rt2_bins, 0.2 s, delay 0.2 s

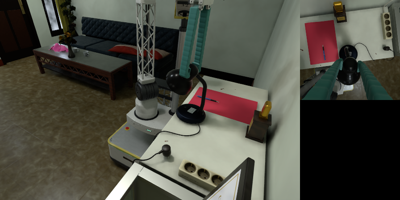R 336 398 258, 0 -1 -100, 97 -25 0, 64. Camera 1080 610 581, -73 -41 -55, -50 86 2

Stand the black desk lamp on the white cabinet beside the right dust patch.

0 144 151 131 128 127 133 195
